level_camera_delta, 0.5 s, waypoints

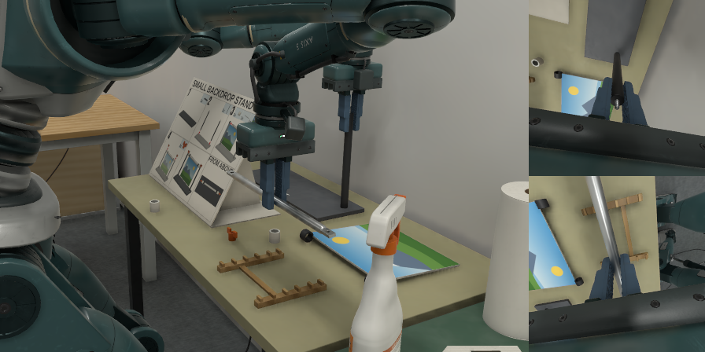R 21 328 884, 0 100 0, -87 0 -49, 12. L 173 280 1188, -1 100 0, 88 0 48, 15. Base. Camera 465, 1 31 95, 100 -2 0

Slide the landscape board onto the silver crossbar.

R500499500500500500488 L500501501499590500493 B500500500
